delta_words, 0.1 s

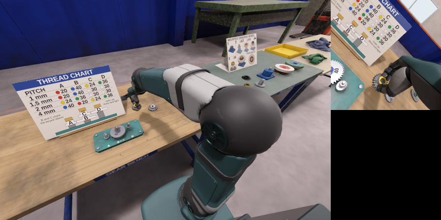R -158 436 493, 0 100 0, -55 0 84, 21, tips 16 28 124, 21 64 125, 5 63 124. Base. Camera 1446, 0 70 72, 100 0 0

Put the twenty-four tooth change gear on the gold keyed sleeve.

R left 41 up 1 near 43 ccw 6 close 15t502517495i499487496m500498499 B500500500
